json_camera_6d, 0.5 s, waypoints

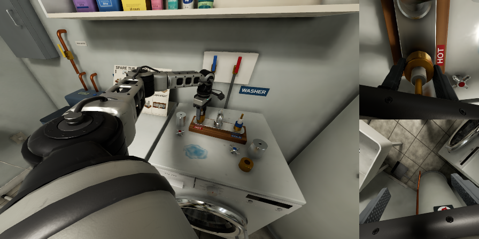R 439 137 -89, 0 79 61, -58 -50 64, 110. L 118 -24 667, 0 79 61, -60 49 -63, 48. Base. Head 55 38. Camera 474, 0 -79 -61
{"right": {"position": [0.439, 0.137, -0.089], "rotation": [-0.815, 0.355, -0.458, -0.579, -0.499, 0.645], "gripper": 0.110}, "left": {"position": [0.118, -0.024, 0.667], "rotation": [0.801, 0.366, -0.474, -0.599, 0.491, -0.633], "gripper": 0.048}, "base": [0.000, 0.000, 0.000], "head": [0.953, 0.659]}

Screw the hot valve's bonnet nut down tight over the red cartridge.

{"right": {"position": [0.439, 0.137, -0.089], "rotation": [-0.815, 0.355, -0.458, -0.579, -0.499, 0.645], "gripper": 0.110}, "left": {"position": [0.117, -0.025, 0.667], "rotation": [-0.115, 0.608, -0.786, -0.993, -0.069, 0.091], "gripper": 0.038}, "base": [0.000, 0.000, 0.000], "head": [0.952, 0.659]}
